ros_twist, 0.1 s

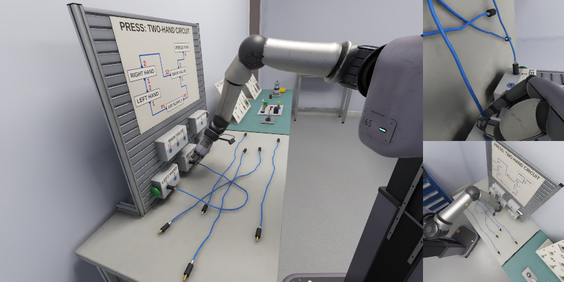R 553 -286 58, 51 -18 -84, 34 94 0, 0, tips 14 33 103, 14 45 104, 6 37 54, -8 34 49. Base. Camera 437 380 479, 6 -90 -44, -100 -3 -8

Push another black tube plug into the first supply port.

twist: {linear: {x: 0.000, y: 0.000, z: 0.000}, angular: {x: 0.00, y: 0.00, z: 0.00}}
gripper: {position: 0.000}
thumb: {thumb_x: 0.000, thumb_y: 0.000, thumb_z: 0.000}
index: {index_x: 0.000, index_y: 0.000, index_z: 0.000}
middle: {middle_x: 0.000, middle_y: 0.011, middle_z: -0.012}
ring: {ring_x: 0.000, ring_y: 0.000, ring_z: 0.000}
cmd_vel: {linear: {x: 0.000, y: 0.000}, angular: {z: 0.00}}
